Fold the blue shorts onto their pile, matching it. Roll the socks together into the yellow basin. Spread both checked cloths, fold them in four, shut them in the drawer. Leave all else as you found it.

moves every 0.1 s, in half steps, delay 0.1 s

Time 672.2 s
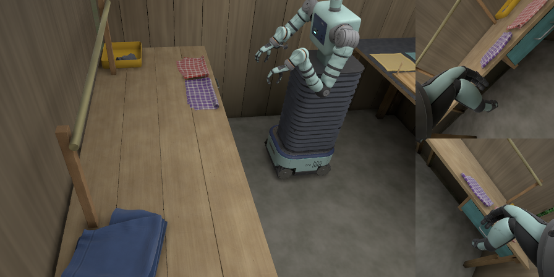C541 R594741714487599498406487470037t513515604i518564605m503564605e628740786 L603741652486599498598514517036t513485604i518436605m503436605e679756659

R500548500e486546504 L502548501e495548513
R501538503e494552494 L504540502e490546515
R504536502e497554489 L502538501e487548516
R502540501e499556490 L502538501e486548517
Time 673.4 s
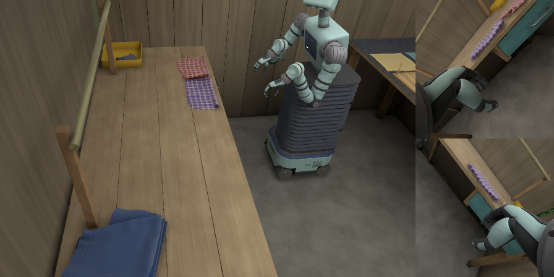C541 R594758714487599498406487470037t513515604i518564605m503564605e626765780 L603760653488599498598512517036t513485604i518436605m503436605e673778666

hold
Rt510504501i500508500m500503501
Rt532520496i501520499m500513502
Rt543538483i503542487m500543497
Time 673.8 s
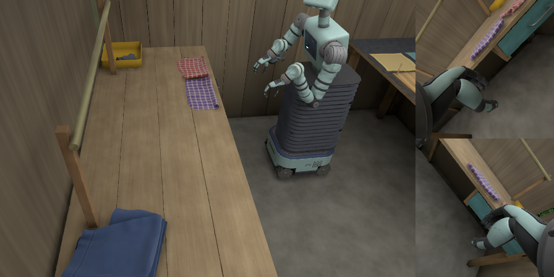C541 R594758714487599498406487470038t526520605i518573605m503568606e626765780 L602761653488599498598512517036t513485604i518436605m503436605e673778666

Rt533552469i504545479m500556484 L502500501
Rt504555462i503530482m500546479
Rt491538472
Rt489518487i501505495
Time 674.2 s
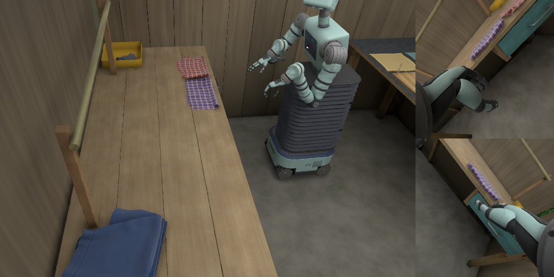C541 R594758714487599498406487470028t556580566i522616586m503626589e626765780 L602761653488599498598512517036t513485604i518436605m503436605e673778666

Rt494505497i500497502m501500500
Rt499500501i499479510m501485510
Rt501497502i498461508m501463513
Rt501497503i498459499m500454506
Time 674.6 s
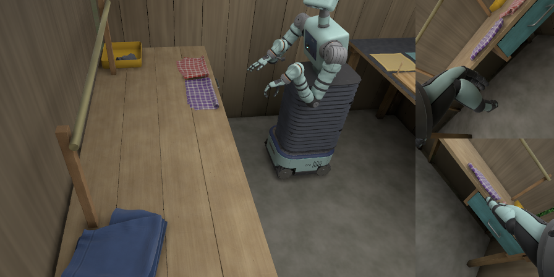C541 R594758714487599498406487470005t550584565i521595595m504609598e626765780 L602761653488599498598512517036t513485604i518436605m503436605e673778666

Rt502497502i499474495m500464497
Rt504498501
Rt503498501i500496498m500492496
Rm500496497
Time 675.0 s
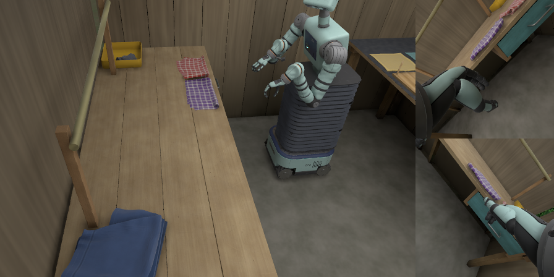C541 R594758714487599498406487470000t554581567i520569589m504573595e626765780 L602761653488599498598512517036t513485604i518436605m503436605e673778666

R502500501499500502500
R492506510499500506500
R480514519497502510500
R466522532493504517500
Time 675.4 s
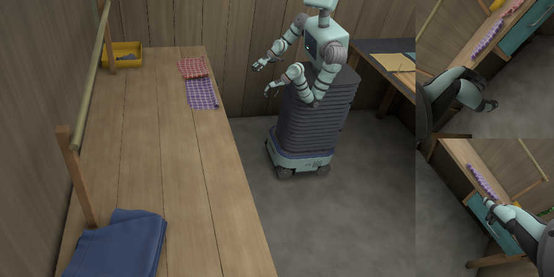C541 R592760716483598497406482471000t554581567i520568588m504571593e623764786 L602761653488599498598512517036t513485604i518436605m503436605e673778666

R455530539492504523500
R447534542493504526500
R446534539493506526500e483462584
R447536537491506525500e491466570
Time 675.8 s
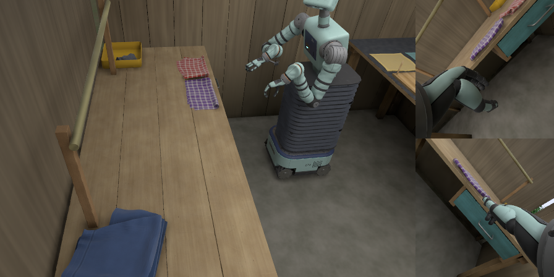C541 R580767725464593493410464476000t554581567i520568588m504571593e618756806 L602761653488599498598512517036t513485604i518436605m503436605e673778666

R448538535491506525500e498474558
R448538533491504525500
R447540530494504524500
R449542531494504524500
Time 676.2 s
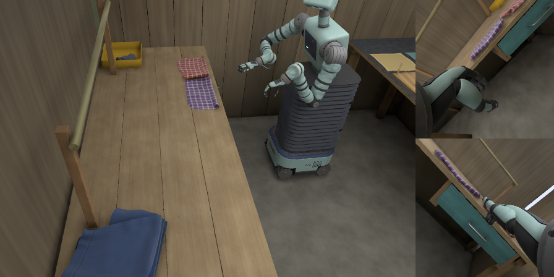C541 R567775732448584489418446481000t554581567i520568588m504571593e618752816 L602761653488599498598512517036t513485604i518436605m503436605e673778666

R449544531493504526500
R446546532494504527500e503498506
R445548529495506525500e500502496
R445546525495506525500
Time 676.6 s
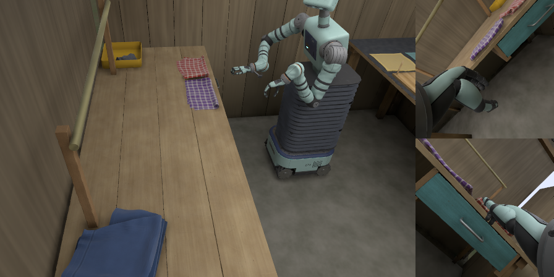C541 R554785739432573488429431487000t554581567i520568588m504571593e620751818 L602761653488599498598512517036t513485604i518436605m503436605e673778666

R444544519494504527500
R441540511495504525500
R442536502497504521500
R438530496497502514500e479504443
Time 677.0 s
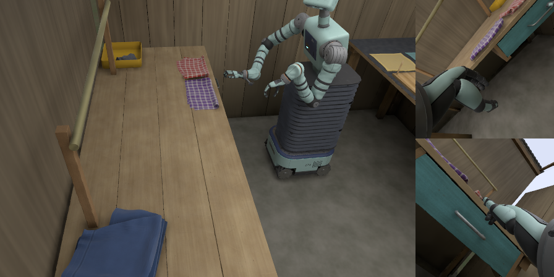C541 R541794741420559488442419491000t554581567i520568588m504571593e619755809 L602761653488599498598512517036t513485604i518436605m503436605e673778666

R436524492e472494443
R443516491e475492450
R458510493
R478502495
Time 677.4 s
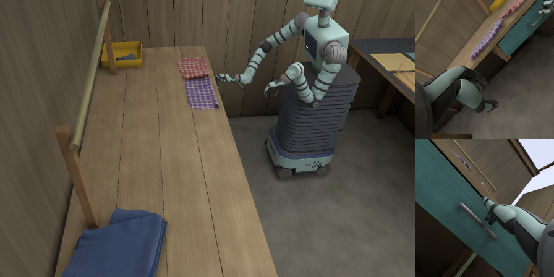C541 R528798740418557488444418491000t554581567i520568588m504571593e614754799 L602761653488599498598512517036t513485604i518436605m503436605e673778666

hold
hold
R502500501
hold
hold
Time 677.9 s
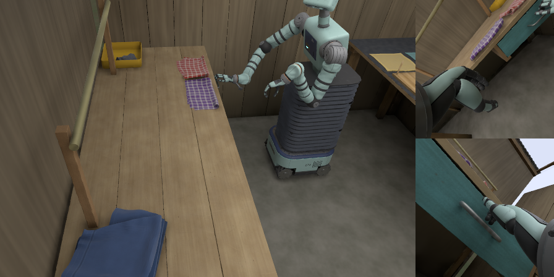C541 R528798739419557488444418492000t554581567i520568588m504571593e614754798 L602761653488599498598512517036t513485604i518436605m503436605e673778666

R498502499
R496506500
R496512500
R496516498
R498518499
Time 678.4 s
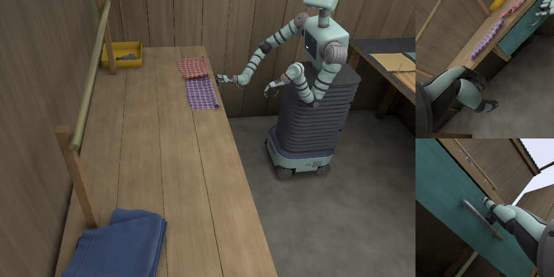C541 R526800739419557488444418492000t554581567i520568588m504571593e614755795 L602761653488599498598512517036t513485604i518436605m503436605e673778666

R502518501
R504516502
R502512501
R503506499
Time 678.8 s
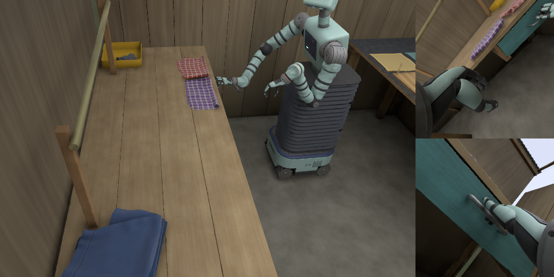C541 R526804739419557488444418492000t554581567i520568588m504571593e614756792 L602761653488599498598512517036t513485604i518436605m503436605e673778666

R503502499
hold
hold
Ri499495497m500494498
Ri499489494m500488494
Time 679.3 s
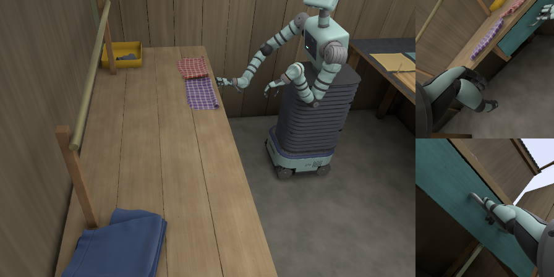C541 R526805739419557488444418492000t554581567i520567588m504571593e615756791 L602761653488599498598512517036t513485604i518436605m503436605e673778666

Ri499489494m500488493
Ri500490493m500489492
Ri500496497m500491492
Ri500502501m500492491
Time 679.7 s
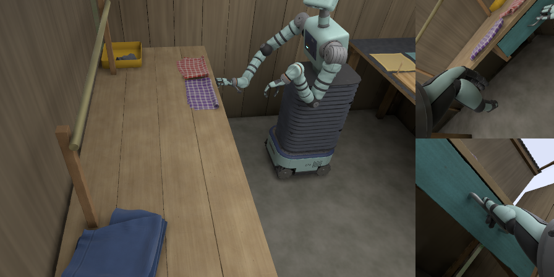C541 R526805739419557488444418492000t554581567i519555581m504556584e615756791 L602761653488599498598512517036t513485604i518436605m503436605e673778666

Rm500493491
Ri500498499m500497496
Ri500497498
Ri500496497m500498497
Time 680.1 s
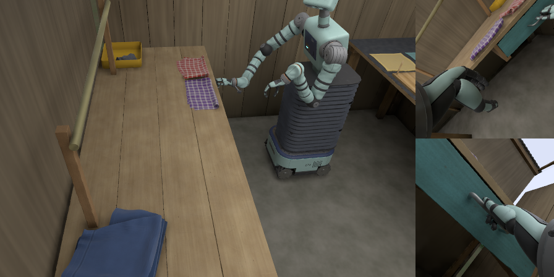C541 R526805739419557488443418491000t554581567i519556581m504550576e614756791 L602761653488599498598512517036t513485604i518436605m503436605e673778666

Ri500495496m500497496
Ri500494495m500497495
Ri500494494m500496494
Ri500495494m500497494
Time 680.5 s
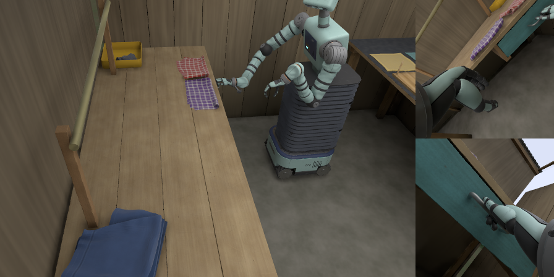C541 R526805739419557488443418492000t554581567i519551577m504548573e614756791 L602761653488599498598512517036t513485604i518436605m503436605e673778666

R509500500m500497494
R511500501i500496495m500498494
Ri499496495m500498494
R512500502i499497495m500498494
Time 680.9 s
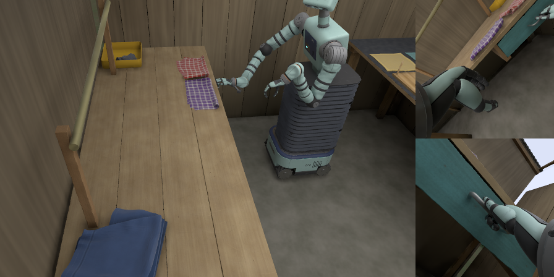C541 R525805739419558488443419492000t554581566i520548573m504546567e614755792 L602761653489599498598512517036t513485604i518436605m503436605e673778666

Ri499497495m500499495
Ri499497495m500499495
Ri500497495m500499495
R512502502i500498495m500499495
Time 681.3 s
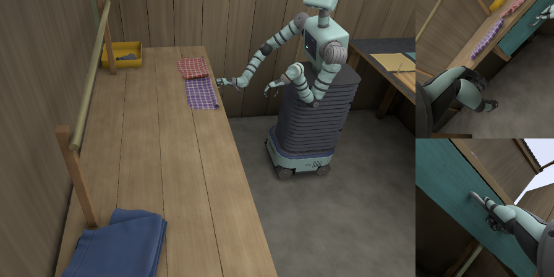C541 R526805739420558487443419491000t554582566i519546569m504545563e614755792 L602761653489599498598512517036t513485604i518436605m503436605e673778666

R512502502i500498495m500499495
Ri500498495m500500495
Ri500498495m500500495
Ri500498495m500500495
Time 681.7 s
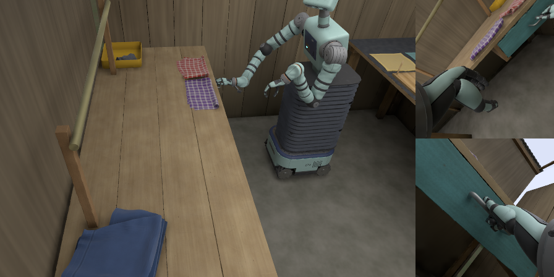C541 R526805739420558487443419491000t554582566i519545565m504546559e614755792 L602761653488599498598512517036t513485604i518436605m503436605e673778666

Ri500499495
Ri500499495m500500495
Ri500499495
R512504502i500499495
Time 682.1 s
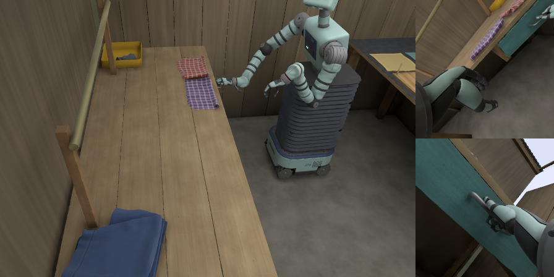C541 R526804739420558487443419491000t554582566i519545561m504546557e614755792 L602761653488599498598512517036t513485604i518436605m503436605e673778666

R520504504m500500495
R528504507i500499495
R531504506
R531504506m500500495
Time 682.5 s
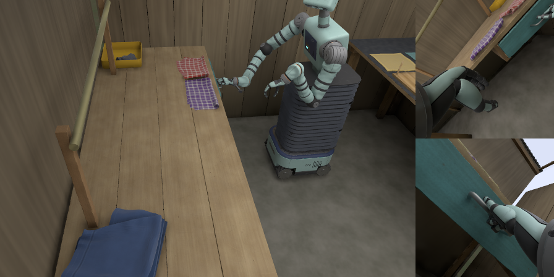C541 R529804740420558488442419491000t554582566i519545558m504545556e615756796 L602761653488599498598512517036t513485604i518436605m503436605e673778666

R533506507i500500496
R533506507
R533506507i501500496
R533506507i501500496m500501495
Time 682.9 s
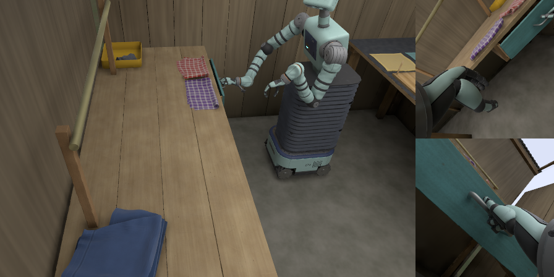C541 R534804740420558488443419491000t554582566i519545557m504544556e618758800 L602761653488599498598512517036t513485604i518436605m503436605e673778666

R533506507e511508513
R533506507i500500496e511506513
R533506507i500500496m500501495
R533506507
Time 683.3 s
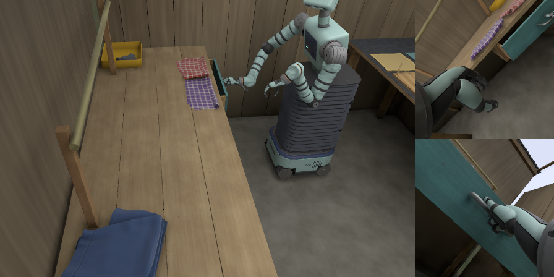C541 R539804741420558487443419491000t553582566i519545555m504544555e619758803 L602761653488599498598512517036t513485604i518436605m503436605e673778666

Ri500500496m500501495
R514508503m500501495
Ri500500496
Rm500501495
R511508504
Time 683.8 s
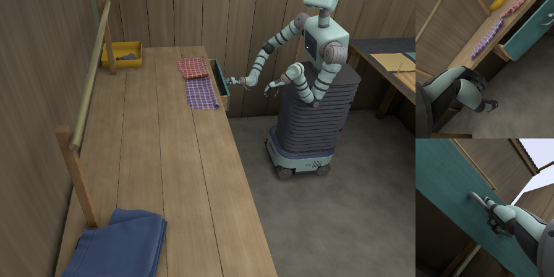C541 R541804741420558487443419491000t554582566i519544554m504543553e620758804 L602761653488599498598512517036t513485604i518436605m503436605e673778666

R518508505
R525506505i500500496m500501495
R533504507
R541504509
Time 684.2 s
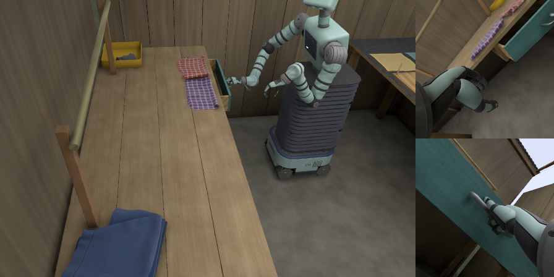C541 R544804742420558488442419491000t554582566i519544554m504542552e622759806 L602761653489599498598512517036t513485604i518436605m503436605e673778666

R545504509i500501496m500501495
R545504509
R546504507
R546504507i501501496e517508514
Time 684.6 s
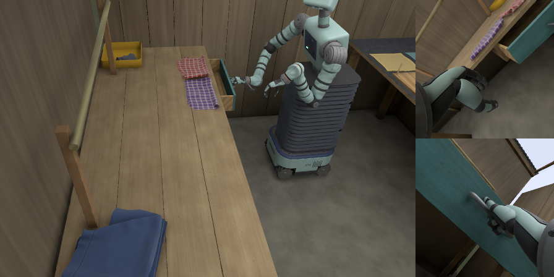C541 R552803743420558488443419491000t554581566i519543553m504541551e626761810 L602761653488599498598512517036t513485604i518436605m503436605e673778666

R545504509m500501495
R544504508
R546506507i500501496
R546506507
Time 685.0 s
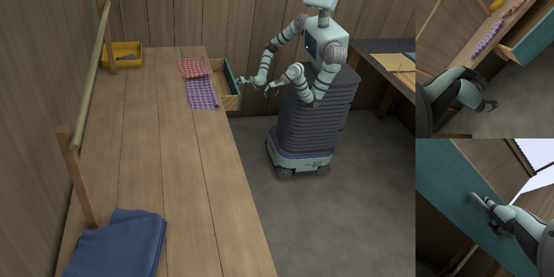C541 R559803744419558488443419491000t554581566i519542552m504541550e629762814 L602761653488599498598512517036t513485604i518436605m503436605e673778666

R546506507i500501496m500502495
R546506507
R546506507i500501496
R545506509m500502495
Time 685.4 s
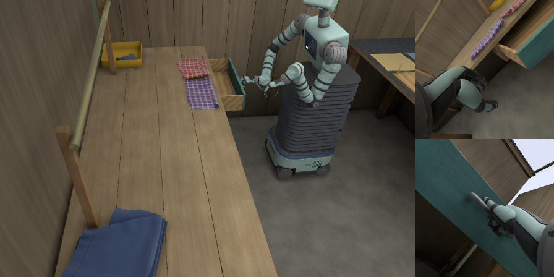C541 R567803745420558487443419492000t554581566i519542551m504540549e634763817 L602761653488599498598512517036t513485604i518436605m503436605e673778666

R539506508e517506507
R531506506i501501496
hold
R514506503
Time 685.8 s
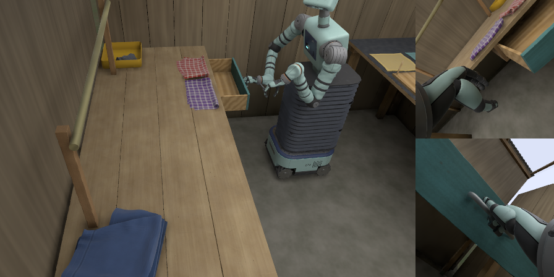C541 R572803746420558487443419492000t554581566i520541550m504540548e636763818 L602761653488599498598512517036t513485604i518436605m503436605e673778666

Ri500501496m500502495
hold
hold
hold
R519508503
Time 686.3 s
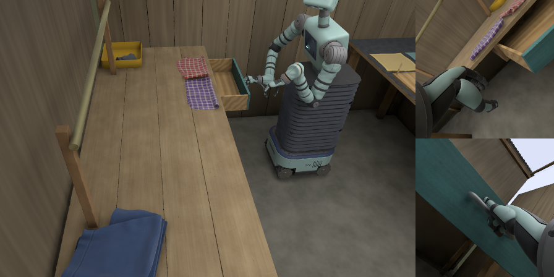C541 R572803746420558487443419492000t554581566i519541549m504539547e636763819 L602761653488599498598512517036t513485604i518436605m503436605e673778666

R525508505
R529508505
R529508505
R529508505
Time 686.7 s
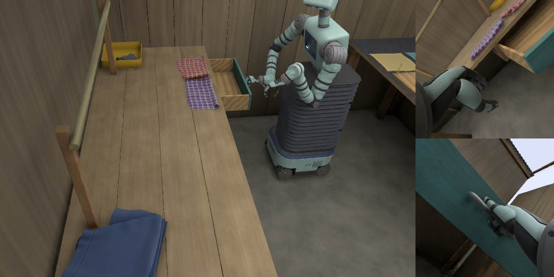C541 R575803746420558487442419492000t554581566i519541549m504539547e638764820 L602761653488599498598512517036t513485604i518436605m503436605e673778666

R529508505
R528508504
R527508506
R520508504
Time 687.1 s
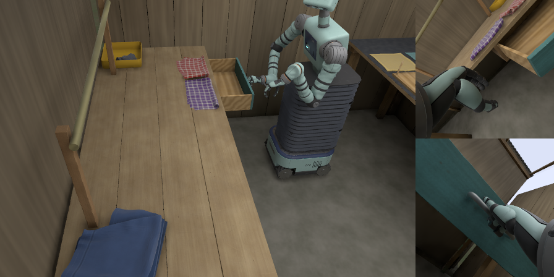C541 R579803747420558487442419492000t554581566i519541549m504539547e641764821 L602761653488599498598512517036t513485604i518436605m503436605e673778666

hold
hold
R517508502
R525508505
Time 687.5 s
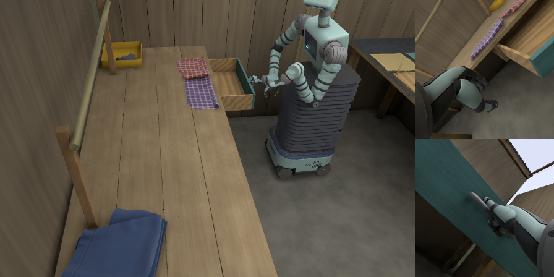C541 R581803747420558487442419492000t554581566i519541549m504539547e641765821 L602761653488599498598512517036t513485604i518436605m503436605e673778666

R529508505
R529508505
R529508505e512506500
R529508505
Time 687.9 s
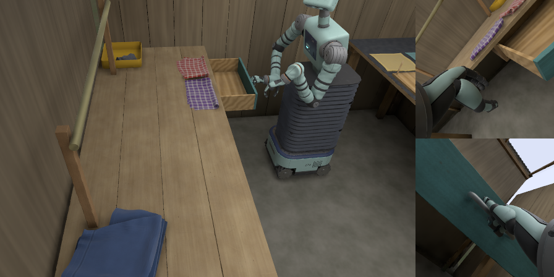C541 R585803748420558487442419492000t554581566i519541549m504539547e643765822 L602761653488599498598512517036t513485604i518436605m503436605e673778666

R528508504
R528508504
hold
hold
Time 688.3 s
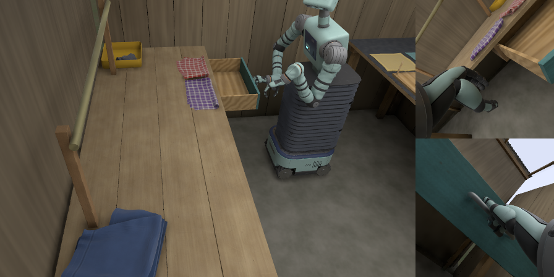C541 R588803748420558487442419492000t554581566i519541549m504539547e645765823 L602761653488599498598512517036t513485604i518436605m503436605e673778666

hold
R519508503
R525508505503502504500
R529508505
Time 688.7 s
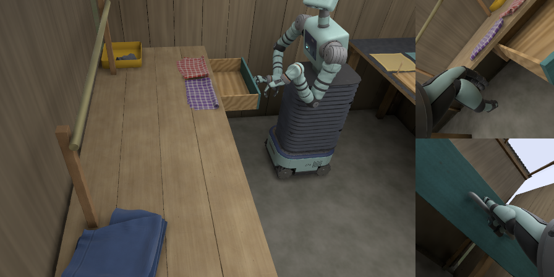C541 R590803749420559487442419491000t554581566i519541549m504539547e646765824 L602761653488599498598512517036t513485604i518436605m503436605e673778666

R528508504
R523508504
R520508502
hold
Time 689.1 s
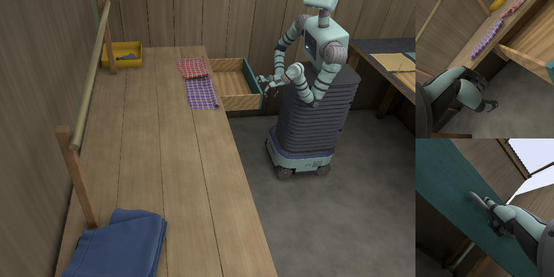C541 R593803749420559488442419491000t553582566i519541549m504539547e648766824 L602761653488599498598512517036t513485604i518436605m503436605e673778666

hold
hold
R512510502502502492500
R515510502505502482500
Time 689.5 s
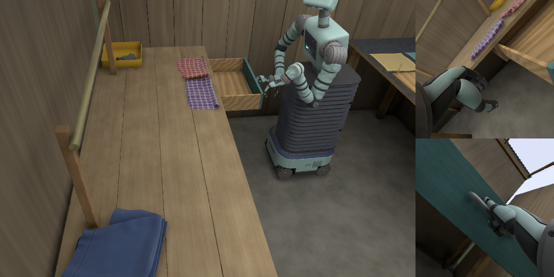C541 R593803749422562488439421491000t553582566i519541549m504539547e648765825 L602761653488599498598512517036t513485604i518436605m503436605e673778666

R519510503505502478500e498494508
R521510503505500478500
R526510503506500476500
R530510503505502478500
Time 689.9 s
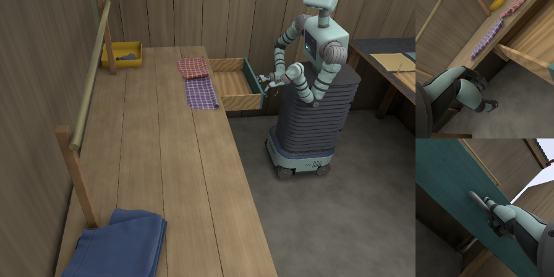C541 R596804750436576490425435488000t553582566i519541549m504539547e647763828 L602761653488599498598512517036t513485604i518436605m503436605e673778666

R532508504502502488500
R528506504
R519506503
R512506502
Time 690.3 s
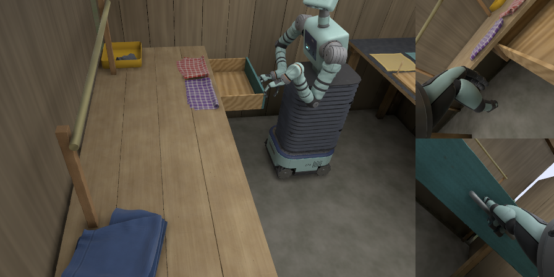C541 R600805750441581491420441489000t553582566i519540549m504539547e649763829 L602761653489599498598512517036t513485604i518436605m503436605e673778666

R511506501
hold
R511506501
R515506502
R521506503
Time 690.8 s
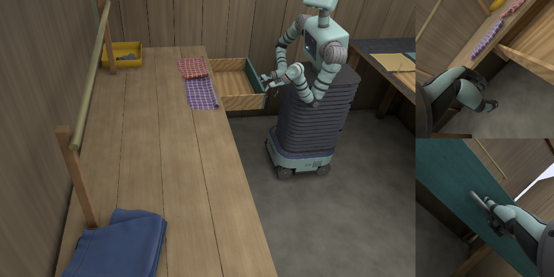C541 R601805750441581491420441489000t553582566i519540549m504539547e650763829 L602761653488599498598512517036t513485604i518436605m503436605e673778666

R526506503
R526506503503500504500
hold
R512506502
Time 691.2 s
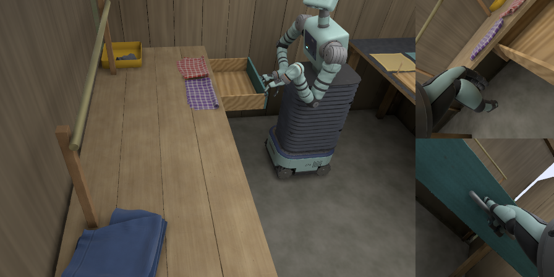C541 R604805751441581491420441488000t553582566i519540549m504539547e652763830 L602761653488599498598512517036t513485604i518436605m503436605e673778666

hold
hold
R517506502
R523506504
R526506503
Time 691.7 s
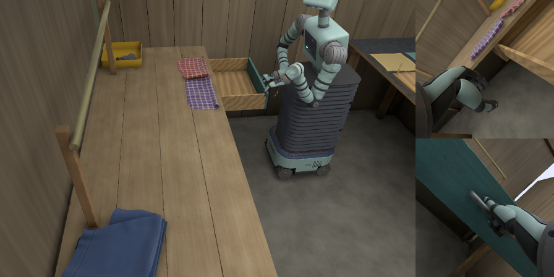C541 R605805751441581491420441488000t553582566i519540549m504539547e653763830 L602761653489599498598512517036t513485604i518436605m503436605e673778666

R524506502e510504499
R520506502e505502498
hold
hold
